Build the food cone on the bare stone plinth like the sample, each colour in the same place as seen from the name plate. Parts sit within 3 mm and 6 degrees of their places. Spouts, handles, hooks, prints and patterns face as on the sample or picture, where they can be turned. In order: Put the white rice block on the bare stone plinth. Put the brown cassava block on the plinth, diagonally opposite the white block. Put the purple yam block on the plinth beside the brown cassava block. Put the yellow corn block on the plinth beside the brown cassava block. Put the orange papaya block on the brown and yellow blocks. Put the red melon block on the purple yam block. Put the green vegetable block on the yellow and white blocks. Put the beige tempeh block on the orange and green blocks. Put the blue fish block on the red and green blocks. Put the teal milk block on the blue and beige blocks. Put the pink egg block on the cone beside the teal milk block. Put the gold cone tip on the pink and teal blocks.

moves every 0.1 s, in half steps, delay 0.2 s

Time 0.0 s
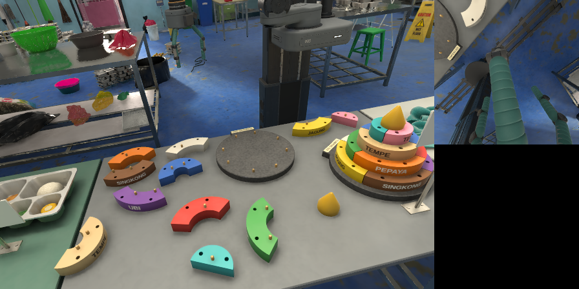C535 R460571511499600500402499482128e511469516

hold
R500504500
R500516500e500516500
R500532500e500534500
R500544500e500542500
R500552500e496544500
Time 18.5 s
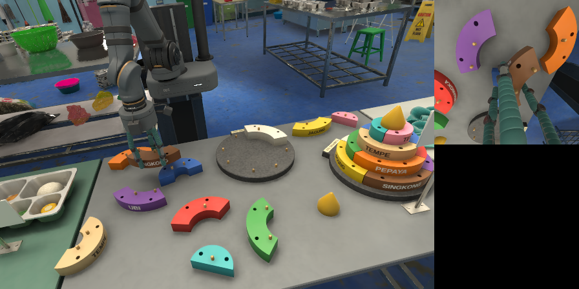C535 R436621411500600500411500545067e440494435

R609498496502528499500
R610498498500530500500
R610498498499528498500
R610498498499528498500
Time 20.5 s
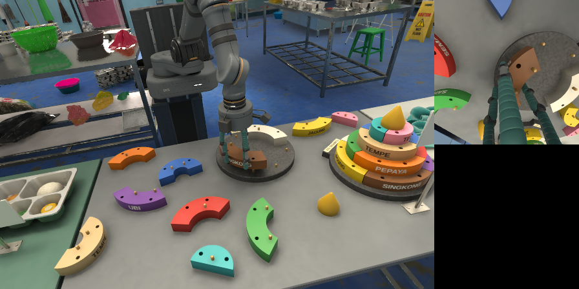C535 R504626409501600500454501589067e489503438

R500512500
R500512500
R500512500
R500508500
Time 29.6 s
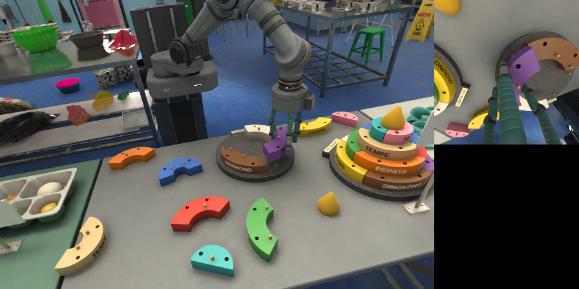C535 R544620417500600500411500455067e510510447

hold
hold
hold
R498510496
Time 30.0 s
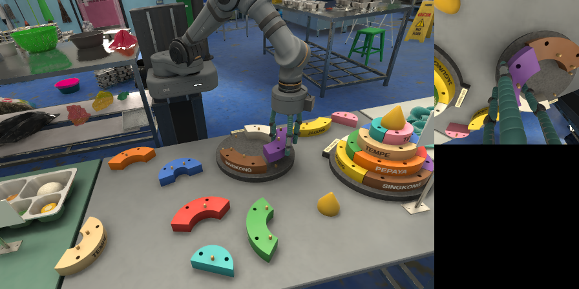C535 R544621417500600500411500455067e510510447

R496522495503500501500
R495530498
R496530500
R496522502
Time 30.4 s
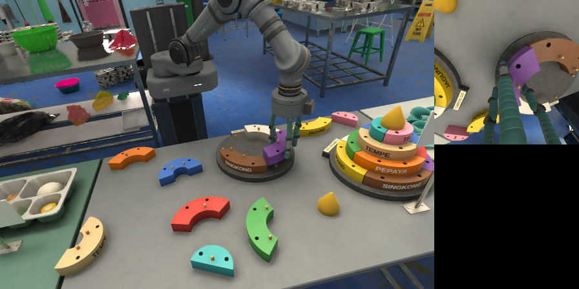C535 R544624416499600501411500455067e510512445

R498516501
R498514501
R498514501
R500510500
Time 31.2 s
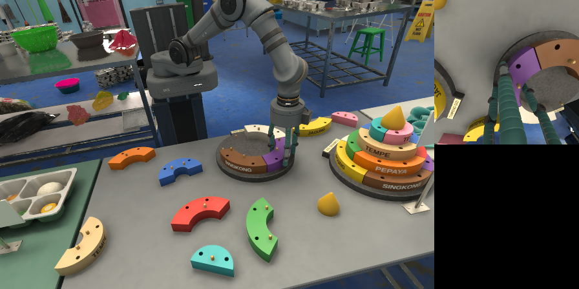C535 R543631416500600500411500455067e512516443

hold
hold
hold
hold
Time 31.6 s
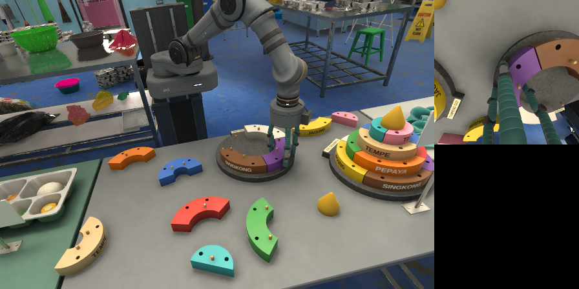C535 R543632416500600501411500455074e512516443

hold
hold
hold
R500490500
R501476502500498500500
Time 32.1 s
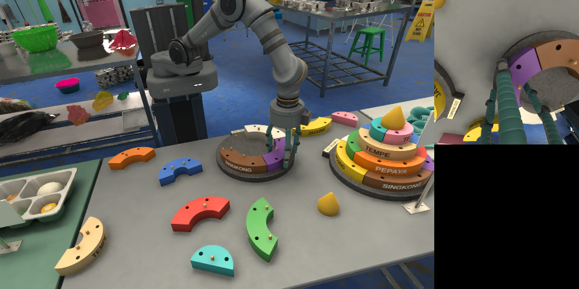C535 R543632416500600501411501455082e512516443

R505460507500488500500
R512452514500478500508
R527454530500464500500
R541466546500452500500
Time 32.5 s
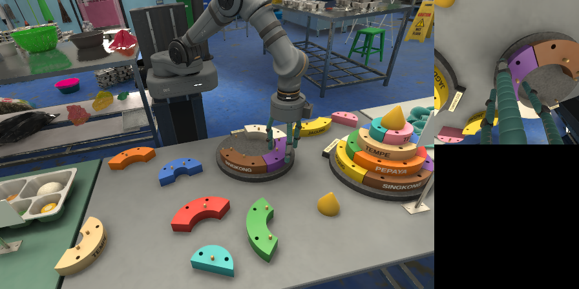C535 R544625417500600501414501450082e511513444

R556482563500442500500
R567494574500438500500
R572502580500438500500
R572504580500438500500
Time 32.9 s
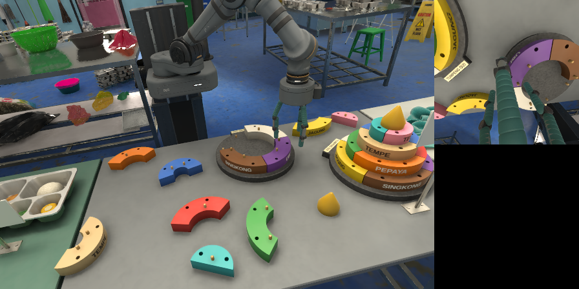C535 R554619429500600501439500421090e514510452

R572504580500438500500
R574502580501438497500
R571506577501440497500
R565510573499444498500
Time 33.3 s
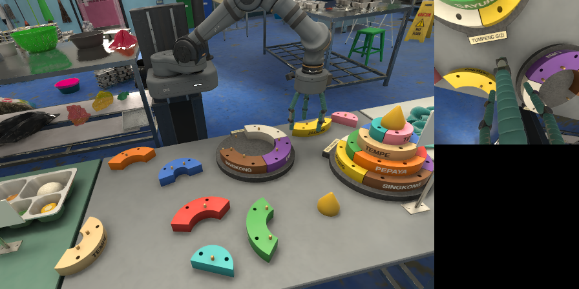C535 R570620446499600500482500402090e524513463

R552516558500454500500
R539520542502466499500
R523520523501480497500
R510516509499492498500
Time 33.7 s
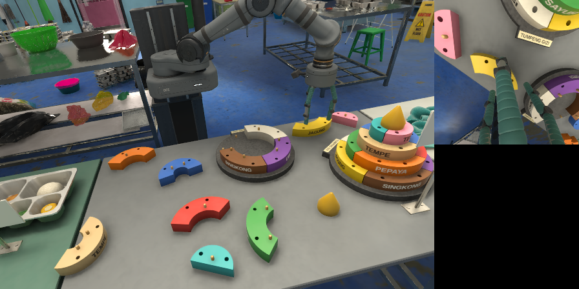C535 R583622461499600500521500402090e533520473

R502510504
R501506502
hold
R499500498
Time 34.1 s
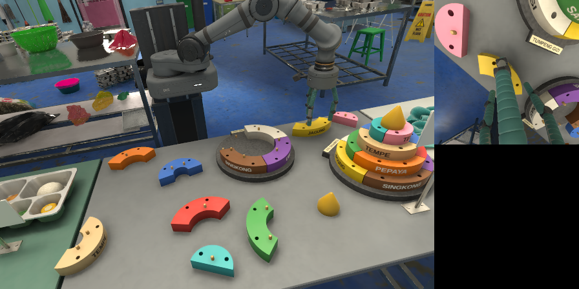C535 R585625463500600500528500404090e536524475

hold
hold
R501520493
R503538486502498499500
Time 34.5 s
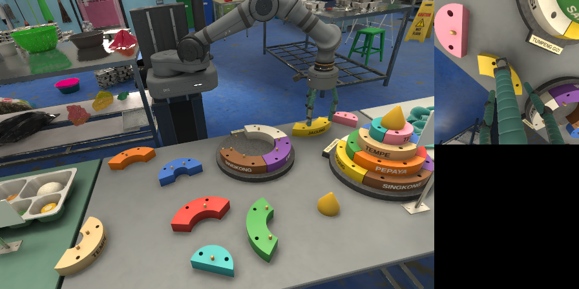C535 R585626463500600500527500404090e536524475

R502546488
R500544496499500498460
R498530501499500498460
R501518502500500500460
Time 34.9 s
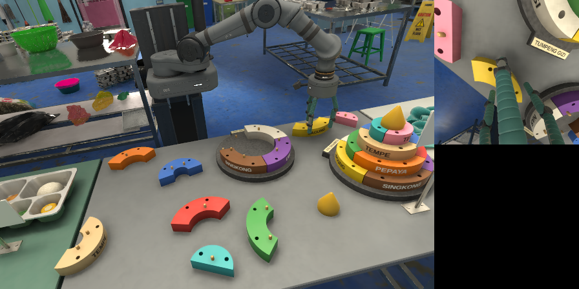C535 R586633461500600501528501404090e537528473

R502508499500500500460
R500506500500500500460
R500502500500500500460
R499502498500500500490
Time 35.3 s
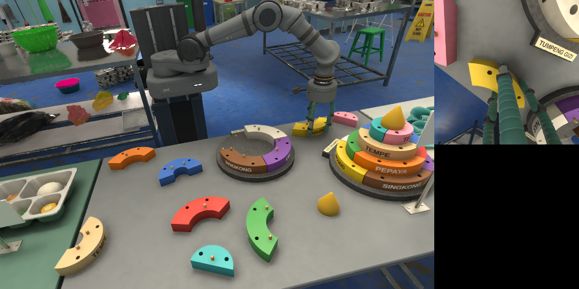C535 R586637461500600501528501404068e538531473

R499502498500500500490
R499502498500500500490
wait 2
R500490500500502500500
R498478501500508500500
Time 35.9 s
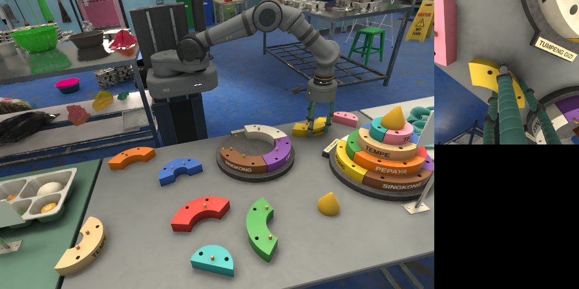C535 R586637461500600501528501404067e538531473

R489460500500518500500
R477448497500530500500
R456446492500548500500
R437450489500560500500
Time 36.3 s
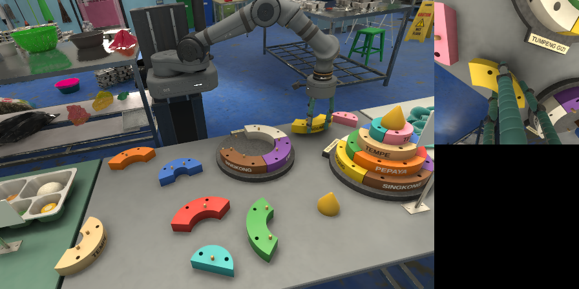C535 R584631461501600500518500402067e536527473

R421458487501566502500
R410466487501568502500
R406470487501570502500
R406470487502570504500
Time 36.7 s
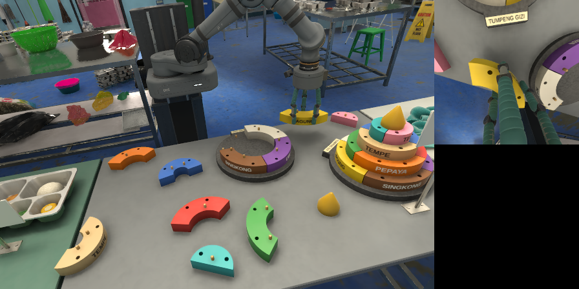C535 R569621458502600500472500404067e526512472

R405470485502570504500
R405474485501570502500
R403480486501570502500e442458500
R403488486501570502500
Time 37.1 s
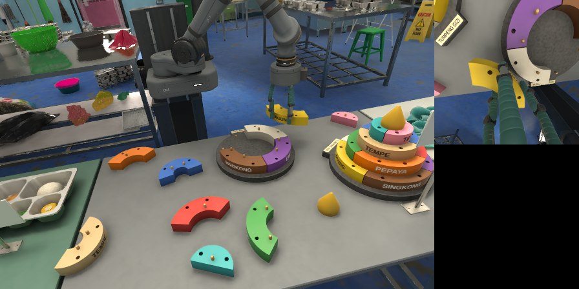C535 R549615455502600499427501432067e512500470

R403496486501570502500
R402502484501570502500
R402504484501570502500
R406504487501566502500
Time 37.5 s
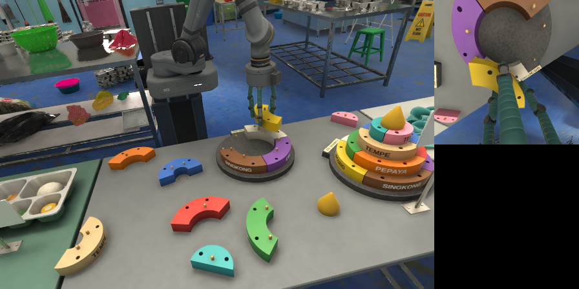C535 R527613452502600499402502479067e498491469

R430504492501550502500
R456504492501532502500e469500478
R469506493501524502500e465504473
R467506494500522500500e463504479
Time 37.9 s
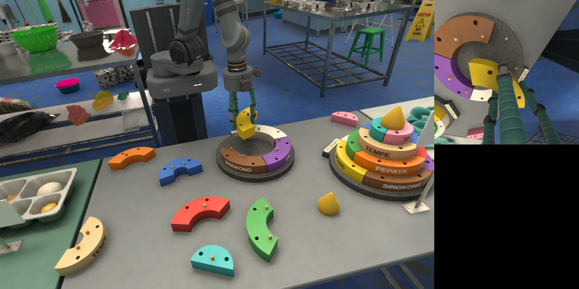C535 R509614450502600499403502522067e488488467

R466502497500524500500e463502485
R464506497502524499500e464504482
R459516495502530499500e467510479
R460522493500528500500e476514479
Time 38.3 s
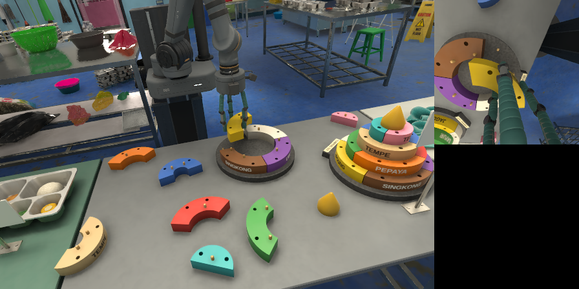C535 R502616449501600498408501539067e481489462

R474520495500518500500e491512484
R492514501e499512492
R501506502e501506497
Re498502501
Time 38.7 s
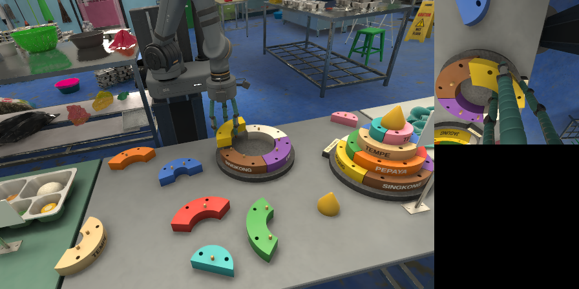C535 R495620447501600499416501554067e477491458

R500500500
hold
hold
R500498500
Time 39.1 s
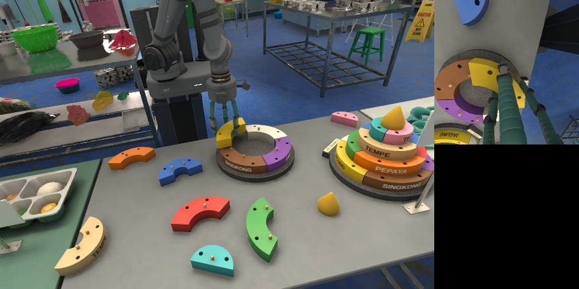C535 R496621448501600499416501554067e477492458

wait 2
R504508500501500497500
R507518501e510516492
R506526500e513522490
R506528498e513526490
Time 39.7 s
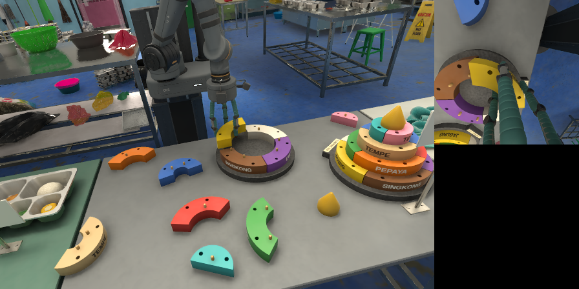C535 R496622448501600499416502554067e477493457

R504522498e506520493
R502516499e505514496
R500514500e505512496
R500514500e499512498
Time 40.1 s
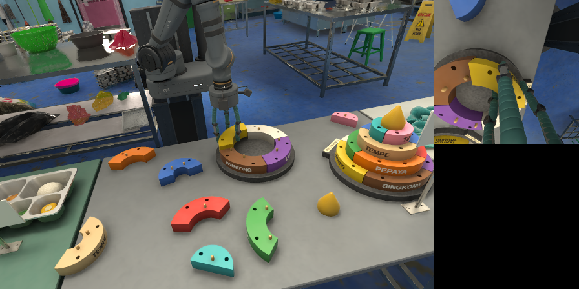C535 R497628447501600499416501554067e480498455

R500510500
R500506500
R500504500
hold
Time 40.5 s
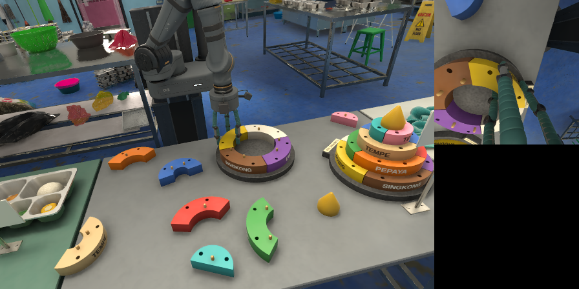C535 R497631447502600499416502554067e481501454

hold
hold
R500500500500500500515
hold
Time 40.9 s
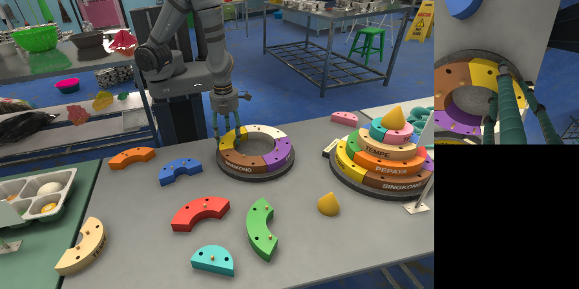C535 R497631447502600499416502554067e481501454

hold
hold
hold
hold
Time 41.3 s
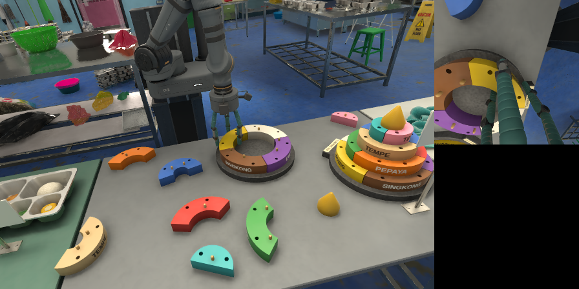C535 R497631447502600499416502554083e482501454

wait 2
R500490500
R500476500500502500500e470486510
R494460500500504500500e450478516
R483446501502506499506
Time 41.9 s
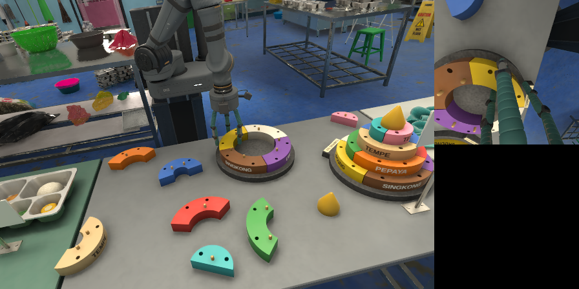C535 R497630447502600499416502554083e481500455

R468442500502510499500
R448444500500512500500e414466523
R426450498501514502500e391476525
R408456497501516502500e383482527
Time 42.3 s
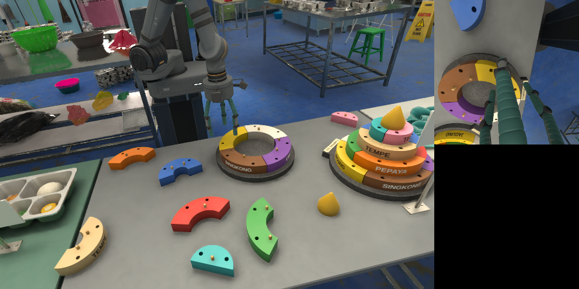C535 R492618447502600499419502559089e468493458

R402460497502516499500e390478528
R402464499503516501500
R406464498501516502500
R405466496501516502500
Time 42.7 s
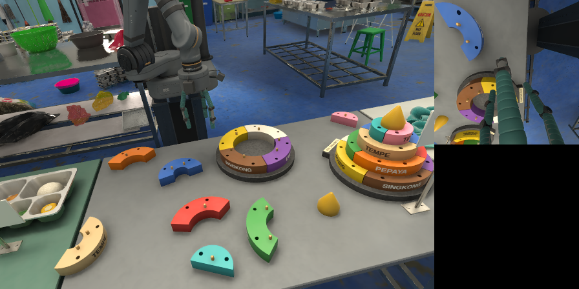C535 R472608447503600499427502568089e444488464

R402474497501518502500
R402488497502516504500
R403506497502516504500
R405522496501516502500e456512518
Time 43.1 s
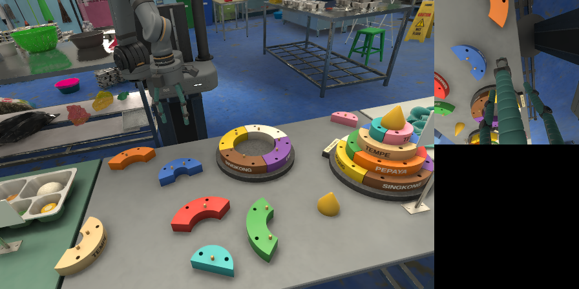C535 R450602446502600499436502577089e424484473

R403532495501516502500
R400538498499516503500
R403540495499518503500
R404542494499518503500
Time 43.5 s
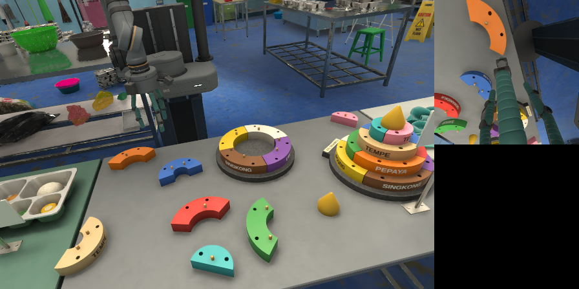C535 R429607446502600500445501584089e414486477

R404542499499516503500e453532491
R409544499499514503500e450538499
R423546502498514501500e458536483
R445544497498510501500
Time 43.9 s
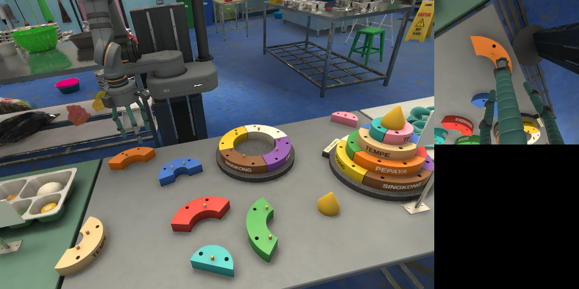C535 R409616444501600500456500590089e406490473

R469532493499506503500
R487522499
R494510502
R498504501
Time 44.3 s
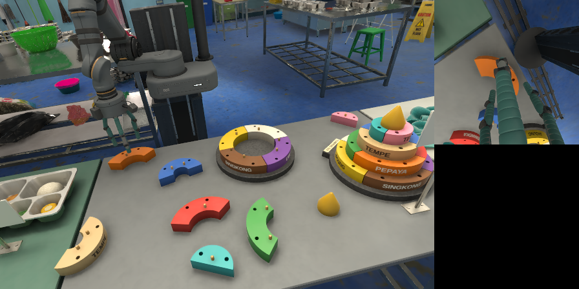C535 R398624444501600500462500592089e399496468

hold
hold
hold
R502520499
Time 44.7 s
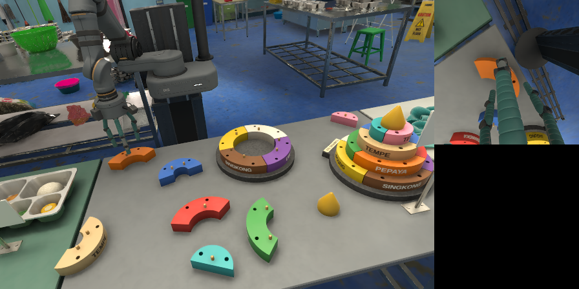C535 R398625444500600500462500592089e399497467

R502542499
R502550499500498500500
R501544502500498500460
R499532503500500500460
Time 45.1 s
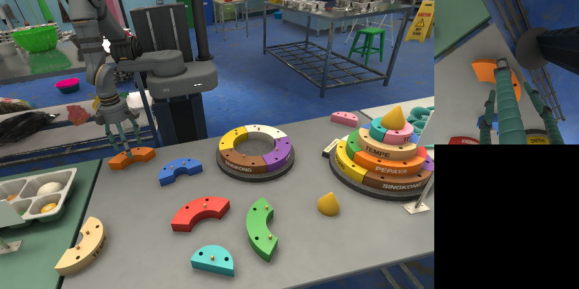C535 R398631444500600500462500592089e399501463

R500518500498500501460
R500508500498500501460
R500504500500500500460
R500502500500500500460
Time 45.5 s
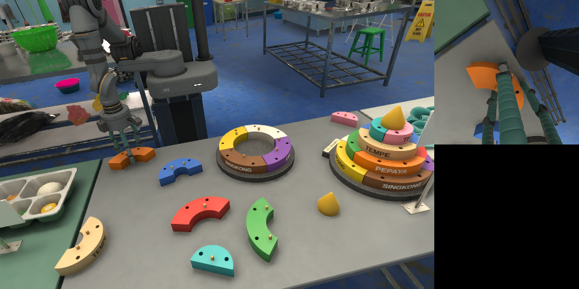C535 R399637444500600500461500592070e399506458

R500502500500500500490
R500502500500500500490
R500502500500500500490
hold
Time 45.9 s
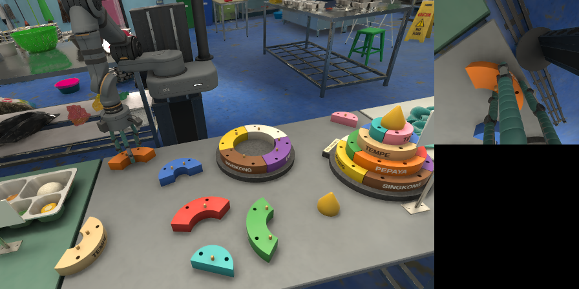C535 R399638444500600499461500592066e399507457

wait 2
R502494499500498500500
R507484497500496500500
R524470495500488500500
R542462491500478500500
R563458485500466500500
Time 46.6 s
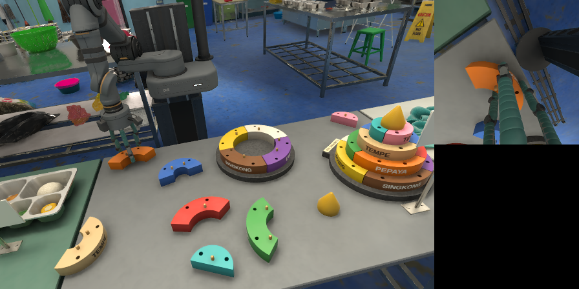C535 R399636444500600499460501592065e400505458

R580458480502456499500
R589462478502454499500
R594464476499452498500
R594466476499450498500
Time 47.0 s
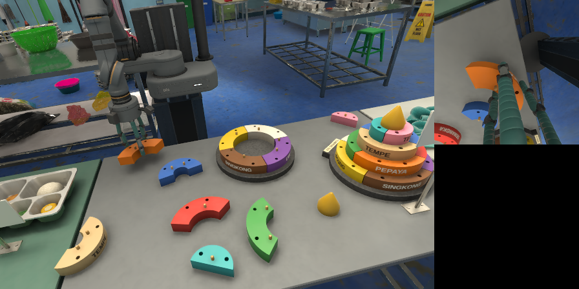C535 R412627441500600500439500579065e409498461

R595466478499450498500
R597466477502450499500e545492503
R594468476502452499500
R594472476499452498500
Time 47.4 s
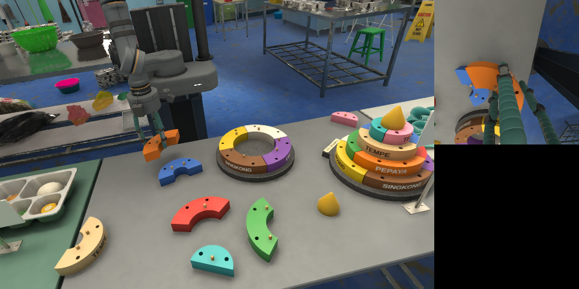C535 R433620436500600499414500551065e421494462

R596478475499450498500
R597486477499452498500
R600490474499452498500
R600494474499450498500
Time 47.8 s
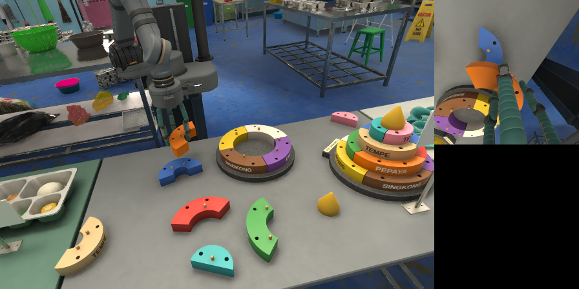C535 R454613431499600500401499515065e432494460

R600496476499450498500
R599496477499452498500
R600496476499452498500
R594500476499452498500
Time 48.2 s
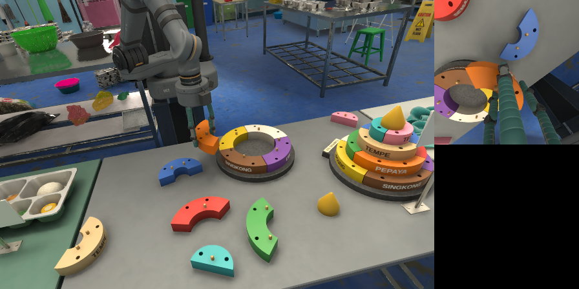C535 R476612425500600500403500477065e445497454

R589504478499454498500
R573510483497464499500
R553516487497474499500
R527518493499484498500
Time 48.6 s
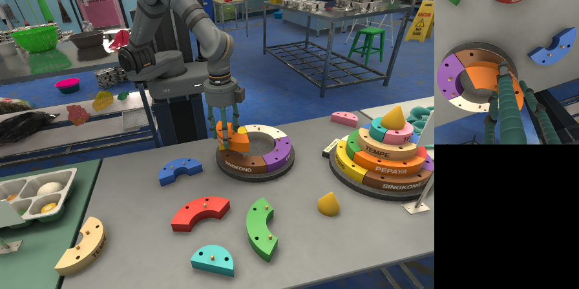C535 R497612420500600500418500443065e460502448

R512516497
R504508498
R500502500
R498500501500500500500
